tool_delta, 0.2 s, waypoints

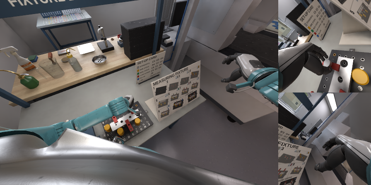R 378 276 322, 14 83 54, 20 -56 80, 65, tips 15 6 125, 24 87 125, 7 87 126. L -58 559 295, 2 100 -1, -13 -1 -99, 33, tips 15 -23 125, 24 -71 126, 6 -71 125. Base. Head 14 53. Camera 660, 0 80 60, 100 0 0

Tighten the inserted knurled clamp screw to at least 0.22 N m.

R500500500500500500501t500500500i500500500m500500500 L500501501501498452500t500500500i500500500m500500500 B500500500
